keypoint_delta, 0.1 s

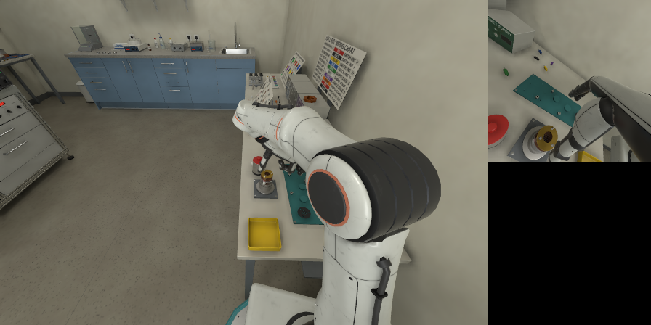R 152 526 529, 2 100 1, 100 -2 -3, 136, tips 21 -16 175, 33 146 178, 8 148 177, -14 57 94, -30 56 85. Camera 682, 0 68 73, 100 0 0

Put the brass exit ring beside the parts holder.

R493500502t500505501i501500500m500498500r499500499l499500499
